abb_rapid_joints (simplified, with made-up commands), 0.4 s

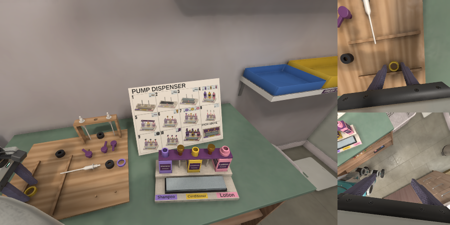R joints 17 116 10 112 -55 104 -155, 297 -412 387, 0 0 -100, 0 -100 0, 128. L joints 83 124 -112 107 85 -62 -66, 142 604 29, 0 0 -100, -77 -64 0, 51. Torso joints 394. Base. Head 26 38. Camera 148 38 576, 71 34 -62, 44 -90 0
T_ROB_R: MoveAbsJ [16.6,116.4,10.4,111.5,-54.9,104.3,-155.4], v10, fine, tool0;
T_ROB_R: g_MoveTo 128.0;
T_ROB_L: MoveAbsJ [83.4,123.5,-112.4,106.9,84.9,-62.4,-66.4], v10, fine, tool0;
T_ROB_L: g_MoveTo 50.5;
Set_torso [394.3];
Set_base [0.0,0.0,0.0];
Set_head [25.9,38.0];

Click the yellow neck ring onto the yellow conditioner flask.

T_ROB_L: MoveAbsJ [83.5,123.0,-113.6,106.4,84.6,-61.2,-66.2], v20, fine, tool0;
T_ROB_L: g_MoveTo 20.5;
Set_base [0.0,-0.1,0.0];
